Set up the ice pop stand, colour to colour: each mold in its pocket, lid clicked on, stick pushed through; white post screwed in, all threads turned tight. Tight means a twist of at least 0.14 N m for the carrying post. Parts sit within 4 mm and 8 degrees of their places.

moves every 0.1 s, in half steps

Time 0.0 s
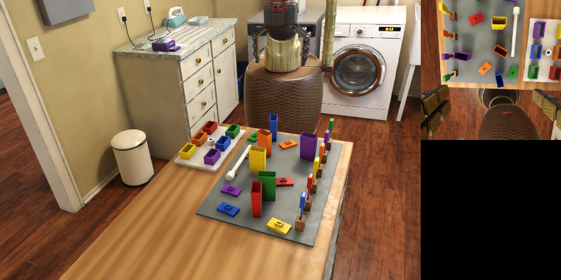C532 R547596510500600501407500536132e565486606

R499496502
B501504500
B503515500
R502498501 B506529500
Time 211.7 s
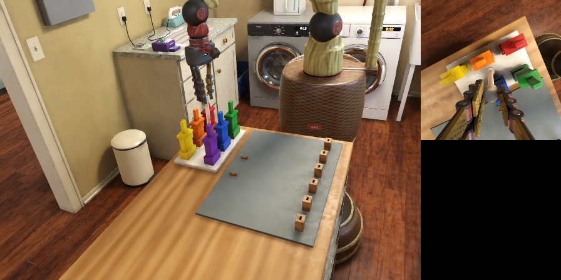C532 R484622521501600500577499564024e562503571

R502496499500592500500
R502496499500596500500
R502496499500598500500
R502496499500598500500
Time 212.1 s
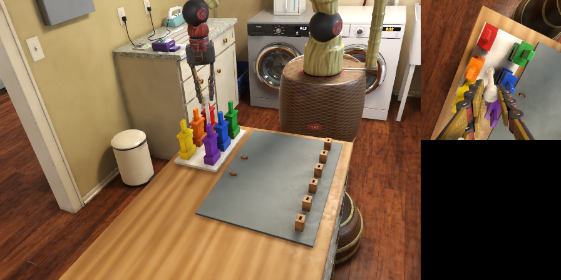C532 R485622521501600500600499492023e562503571

R502496499500596500500
R500496500500588500500
R500496500500574500500
R500496500500542500500
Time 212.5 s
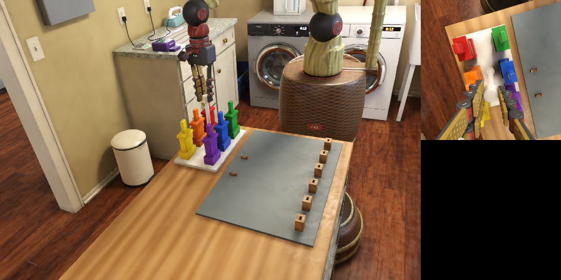C532 R485622521501600500578499437023e562503571

R500496500500514500500
hold
hold
R502496501500500500500
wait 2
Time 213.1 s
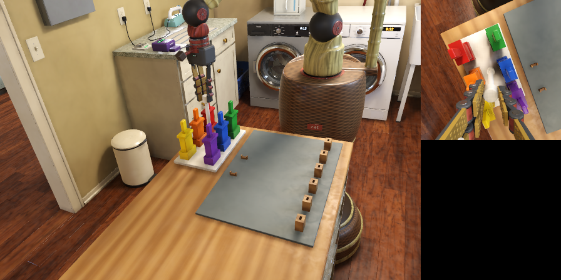C532 R485622521501600500569499428023e562503571

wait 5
R502496501500500500514
hold
hold
hold
hold
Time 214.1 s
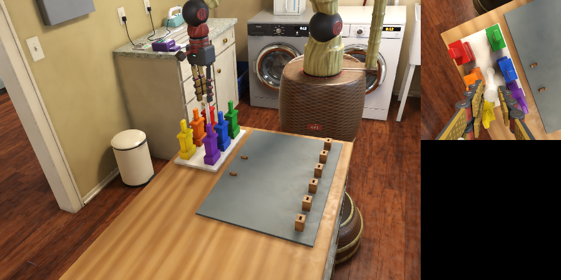C532 R485622521501600500569499428027e562503571

hold
hold
hold
hold
R502496501498480501500
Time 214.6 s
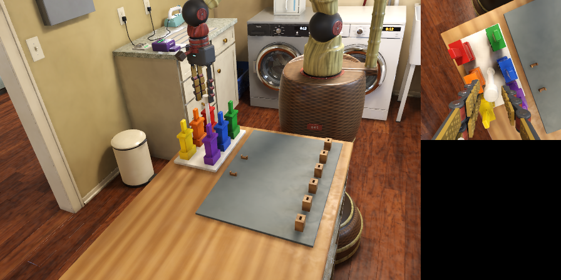C532 R485622521501600500569499428037e562503571

R502496501498452501500
R502496501501426502500
R502498501501406502500
R502498499500396500500
